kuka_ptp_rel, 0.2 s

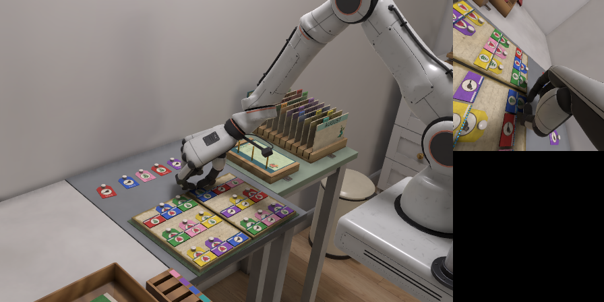R joints -2 46 105 -80 -40 33, 655 150 18, 25 0 -97, 28 96 8, 0, tips 25 53 155, 26 81 157, 9 64 89, -14 61 79, -31 59 72. Torso joints 583. Base. Camera -253 1001 825, 60 -64 -48, -69 -72 9

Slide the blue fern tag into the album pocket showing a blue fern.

PTP_REL {A1 -0.10, A2 -0.40, A3 0.81, A4 -0.28, A5 0.21, A6 0.23}
